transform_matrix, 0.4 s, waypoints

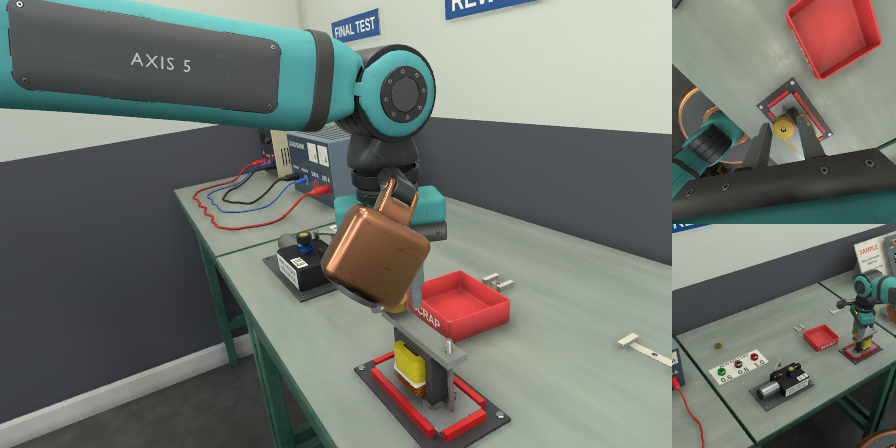R 439 -106 103, 0 1 -100, 78 -63 -1, 35. Camera 129 -408 357, 58 74 -34, 75 -65 -12
matrix: 0.627 0.779 -0.003 0.439 0.779 -0.627 0.006 -0.106 0.003 -0.006 -1.000 0.103; gripper: 0.035

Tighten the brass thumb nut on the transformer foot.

matrix: -0.324 0.946 -0.004 0.438 0.946 0.324 0.002 -0.106 0.003 -0.003 -1.000 0.103
